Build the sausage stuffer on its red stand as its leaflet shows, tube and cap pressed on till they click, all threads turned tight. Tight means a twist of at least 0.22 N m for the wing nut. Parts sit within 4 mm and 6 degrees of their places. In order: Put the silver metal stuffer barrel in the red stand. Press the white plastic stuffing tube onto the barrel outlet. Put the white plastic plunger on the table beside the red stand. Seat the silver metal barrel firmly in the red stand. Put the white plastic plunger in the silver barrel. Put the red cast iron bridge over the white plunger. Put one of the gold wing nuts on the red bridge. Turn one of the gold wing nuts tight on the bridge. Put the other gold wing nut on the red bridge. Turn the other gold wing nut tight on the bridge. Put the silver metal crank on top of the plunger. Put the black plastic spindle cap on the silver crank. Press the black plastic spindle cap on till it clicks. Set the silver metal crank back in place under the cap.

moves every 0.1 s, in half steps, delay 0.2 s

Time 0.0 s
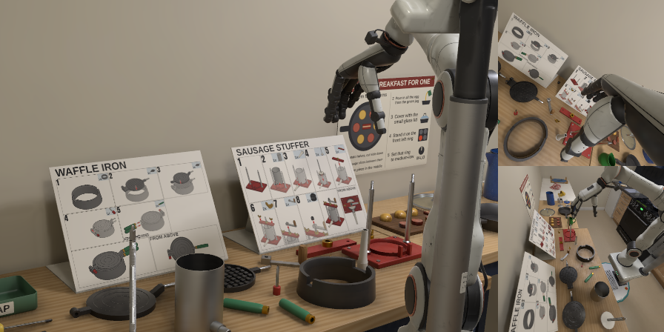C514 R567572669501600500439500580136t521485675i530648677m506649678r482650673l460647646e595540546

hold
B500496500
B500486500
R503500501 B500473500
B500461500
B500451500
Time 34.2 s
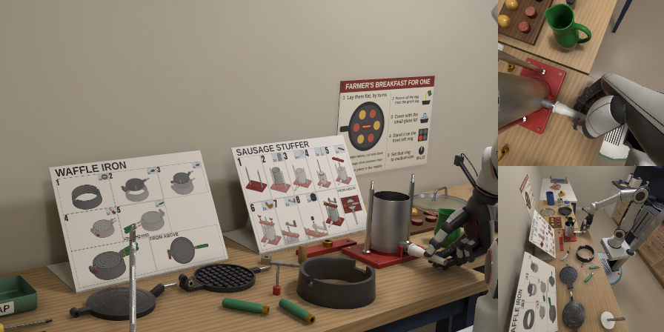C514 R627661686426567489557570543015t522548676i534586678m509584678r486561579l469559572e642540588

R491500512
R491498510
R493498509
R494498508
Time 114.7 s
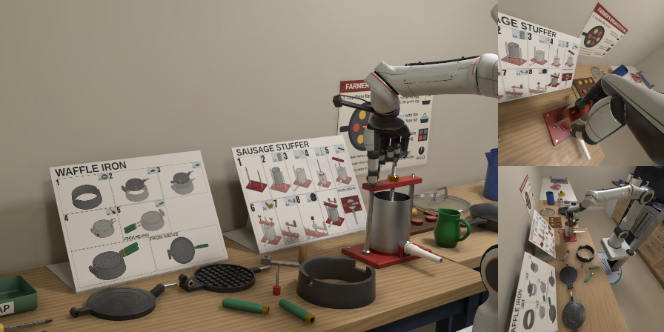C514 R587613701500600501527499596025t521534676i522601679m509562605r486557594l469556584e644540582

R476500468499508498500i499496499
R465500478497508499500
R458500496497506499500i500493498
R458498513498506501500i501493499
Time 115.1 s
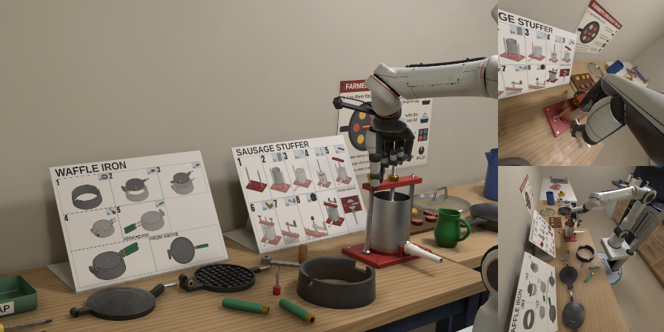C514 R586613694500600502533498594027t521534676i520605679m509562605r486557594l469556584e646541580

R466500531498506501500
R480502541498504501500i501498500
R500502542500504500500
R516500539500506500500i500502500
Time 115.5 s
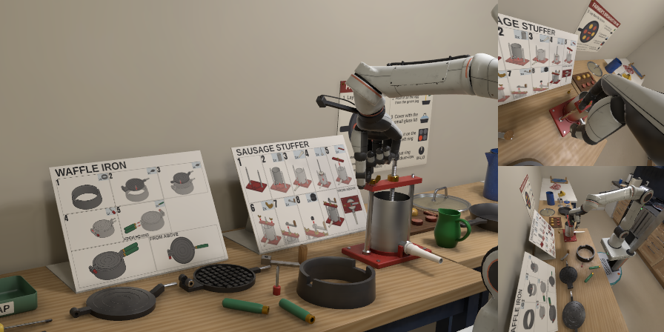C514 R578613696500600501539499592023t521534676i521596677m509561605r486557594l469556584e641540586

R531500527500506500500i500504501
R537500515501506502500
R527498503i499505501
R511498500502502499500
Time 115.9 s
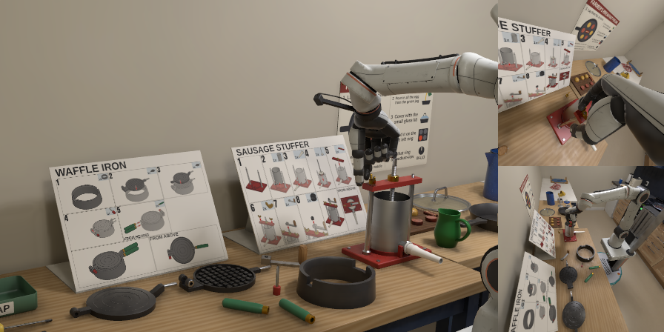C514 R580613703501600500542499591022t521534676i522595677m509562605r486557594l469556584e637541591

Ri498504500
Ri499503500
R505498496
R517498488500504500500
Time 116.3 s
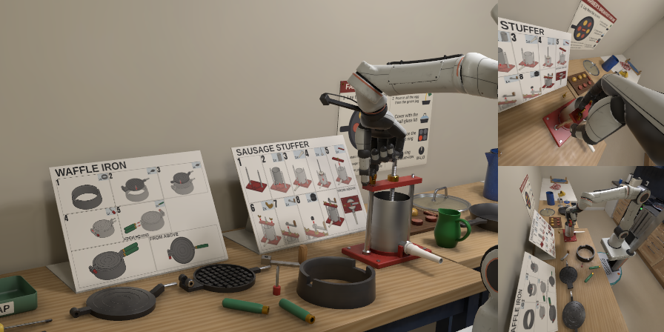C514 R583613704501600501544499590025t521534676i521599678m509562605r486557594l469556584e638541590

R526500476500506500500
R520500466500508500500i499500500
R507498459500508500500i499499500
R489498462500506500500
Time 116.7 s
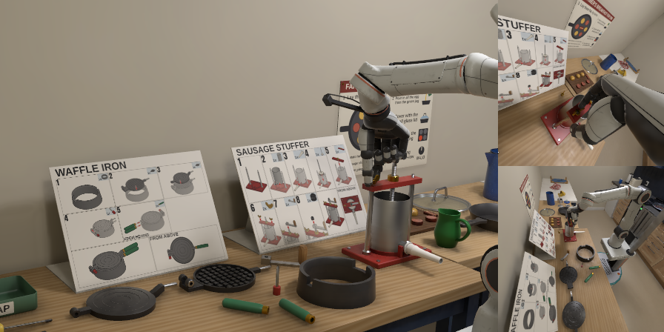C514 R586613702501600501546499589025t521534676i521601678m509562605r486557594l469556584e640540588

R474500469497506499500i500496500
R461500484497508499500
R458500500498508501500i500494499
R462500518498506501500i501493499
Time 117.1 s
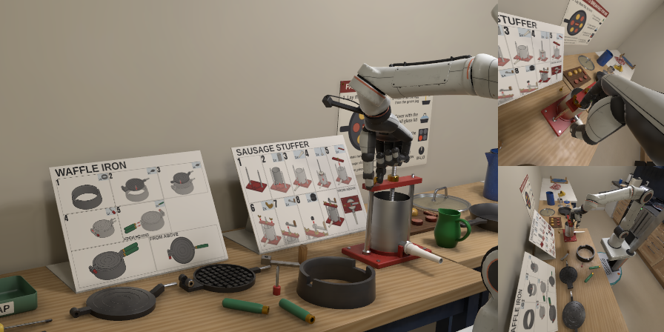C514 R584613694501600502551498586027t521534676i520603679m509562605r486557594l469556584e642540585

R469500534498504501500
R484500544498506501500i501497499
R503502545500506500500
R521500537500506500500i500502500
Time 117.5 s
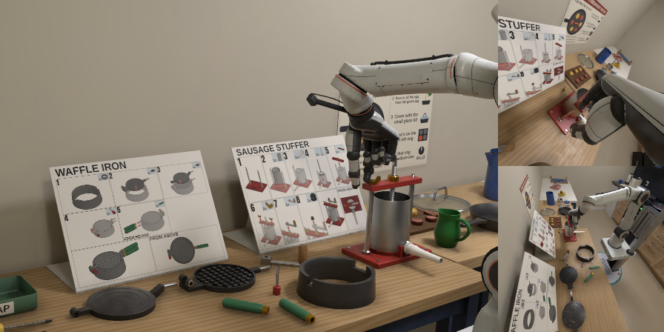C514 R576613697501600501555499583023t521534676i521596678m509561605r486557594l469556584e635541592

R534500524501506502500i500504501
R537500508501506502500i499505501
R536498494502506499500i499505501
R529498481502504499500i499505501
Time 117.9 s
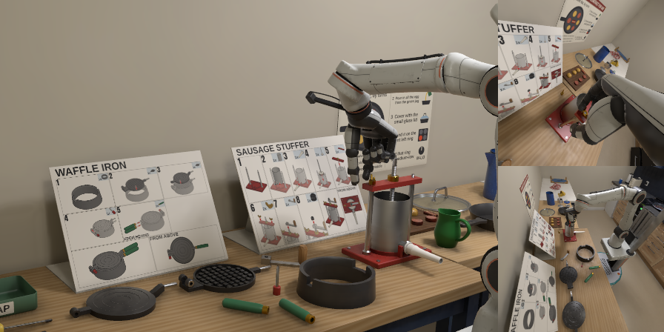C514 R579614705501600500560499580022t521534676i522595677m509562605r486557594l469556584e632542596

R523498475i499505501
R512500473i499503501
R503500471
R495500474i499499500
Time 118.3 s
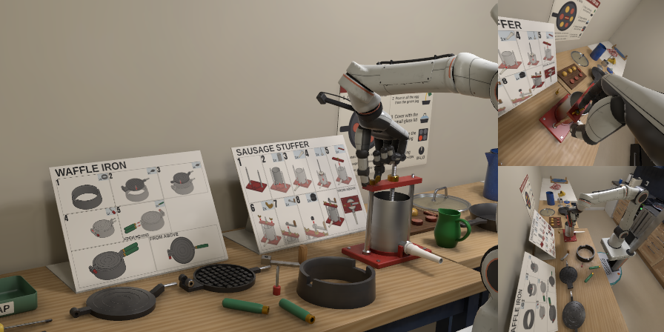C514 R585614702500600501562499579025t521534676i522601678m509562605r486557594l469556584e636541592

R490498478i499497499
R490500482i499494499
R491500486498502501500i500490498
Ri500487498
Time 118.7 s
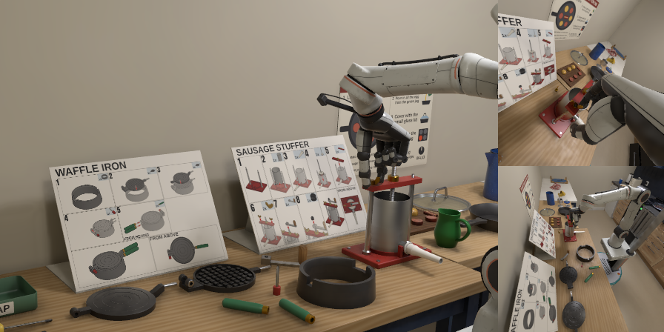C514 R585613697501600502562498579029t521534676i521607679m509562605r486557594l469556584e638541590

R495500493i501484498
Ri501482498
Ri502480497
Ri502479497
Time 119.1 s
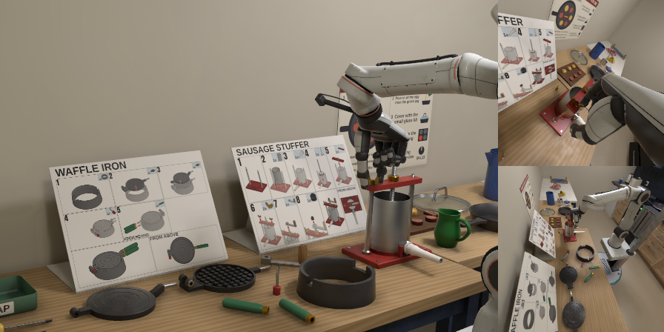C514 R584613696501600502562498578030t521534676i520610679m509562605r486557594l469556584e637541590

Ri503477496
Ri503476496
Ri503475495
Ri503474495
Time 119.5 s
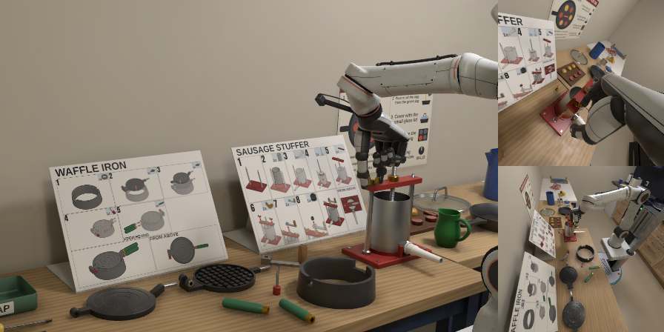C514 R584614696501600501562498578029t521534676i520607679m509562605r486557594l469556584e637541590

Ri503474495
R495498491i503473494
Ri504473494
R495498491i504472494
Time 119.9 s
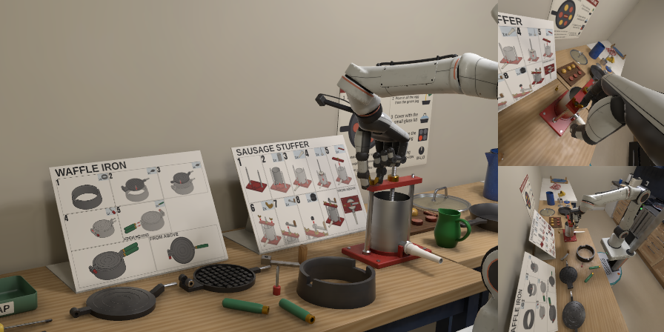C514 R584614697501600501562498578027t521534676i520605679m509562605r486557594l469556584e637541590

R503498497i504472494
R514496504i504472493
R514488504i503474493
R506476498i501485496
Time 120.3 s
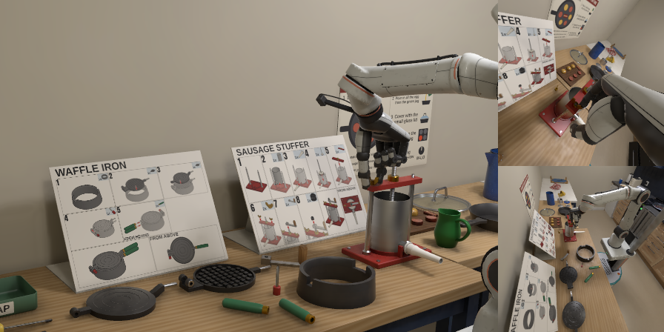C514 R585614697501600501562498578025t521534676i521600678m509562605r486557594l469556584e637541590

R497454499501496502500t500506500i499501500
R495436510501490502500t500511500i499505501
R498452543500476506500t500511500i499509502
R501484580500462513500t500503499i500497500m500500499r500500499l501500500
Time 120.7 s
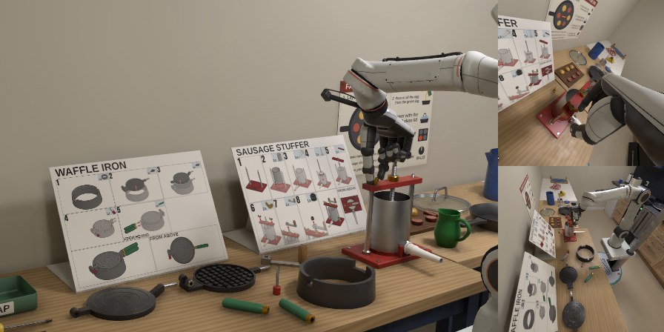C514 R587609698500600501562499579018t521535676i522588676m509562605r486557594l469556584e638540589

R504508596500454517500t500499500i500501500m499500500r500500501
R504520592500450519500t500502501i500496501
R509524580502452518500t500502501m500500501
R510526571505454520500t500503500
